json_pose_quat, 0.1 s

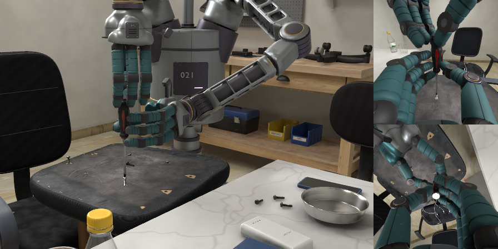R 833 -233 228, 1 0 -100, 98 18 1, 16, tips 0 -22 230, 37 7 232, 0 22 234, -37 18 234. L 827 -238 135, 75 -67 -1, -67 -75 0, 18, tips 0 27 232, 37 -25 234, 0 -20 235, -37 -14 234. Camera 2074 -177 461, -97 8 -25, 8 100 1
{"right": {"position": [0.833, -0.233, 0.228], "rotation": [0.004, 0.639, 0.769, 0.002], "gripper": 0.016, "thumb": [0.000, -0.022, 0.230], "index": [0.037, 0.007, 0.232], "middle": [0.000, 0.022, 0.234], "ring": [-0.037, 0.018, 0.234]}, "left": {"position": [0.827, -0.238, 0.135], "rotation": [0.250, 0.663, -0.253, 0.658], "gripper": 0.018, "thumb": [0.000, 0.027, 0.232], "index": [0.037, -0.025, 0.234], "middle": [0.000, -0.020, 0.235], "ring": [-0.037, -0.014, 0.234]}}

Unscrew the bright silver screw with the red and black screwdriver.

{"right": {"position": [0.827, -0.236, 0.225], "rotation": [0.001, 0.451, 0.893, 0.004], "gripper": 0.001, "thumb": [0.000, -0.015, 0.228], "index": [0.037, 0.008, 0.232], "middle": [0.000, 0.017, 0.232], "ring": [-0.037, 0.012, 0.231]}, "left": {"position": [0.827, -0.239, 0.134], "rotation": [0.251, 0.663, -0.254, 0.658], "gripper": 0.004, "thumb": [0.000, 0.021, 0.230], "index": [0.037, -0.023, 0.234], "middle": [0.000, -0.019, 0.234], "ring": [-0.037, -0.011, 0.234]}}
